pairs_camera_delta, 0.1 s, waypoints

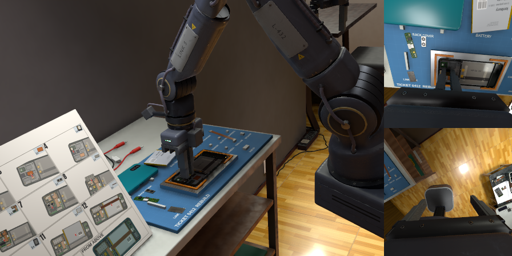R 403 -286 1313, 10 92 39, 82 -30 49, 110. L -12 104 1070, 10 91 39, 53 -38 76, 10. Base. Camera 557, -10 -91 -39

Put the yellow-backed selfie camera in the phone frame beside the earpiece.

R: position x=+0 y=+0 z=+0 rotation rx=+0.0 ry=+0.0 rz=+0.1 | L: position x=+0 y=+2 z=+1 rotation rx=-0.1 ry=-0.3 rz=+0.2 grip=-2 | base forward=+0 left=+0 turn_left=+0.0
